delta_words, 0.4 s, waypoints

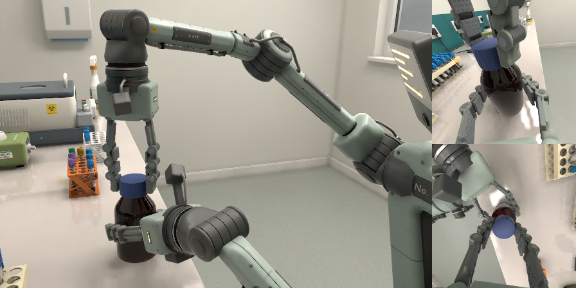R -136 254 619, 0 100 0, -99 0 12, 46. L -141 339 626, -59 34 73, 78 0 63, 68. Camera 394, 0 30 96, 100 0 0

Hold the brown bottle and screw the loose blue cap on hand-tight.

R away 1 cw 6 close 12 L left 1 near 1 ccw 1 close 12
